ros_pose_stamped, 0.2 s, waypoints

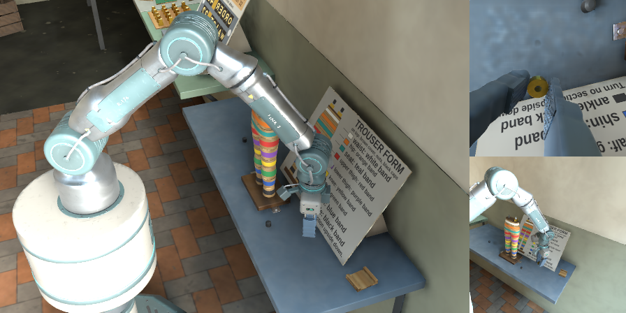R 537 -275 53, 7 10 -99, 55 83 13, 25. Base. Camera -8 -1138 1041, 29 74 -60, 92 -39 -4
pose: {position: {x: 0.5375, y: -0.2753, z: 0.0533}, orientation: {x: 0.288, y: 0.956, z: 0.060, w: 0.020}}
gripper: {position: 0.0248}
base: {forward: 0.0000, left: 0.0000, turn_left: 0.000}

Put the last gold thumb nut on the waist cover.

pose: {position: {x: 0.5360, y: -0.2655, z: 0.1109}, orientation: {x: 0.196, y: 0.979, z: 0.062, w: 0.015}}
gripper: {position: 0.0148}
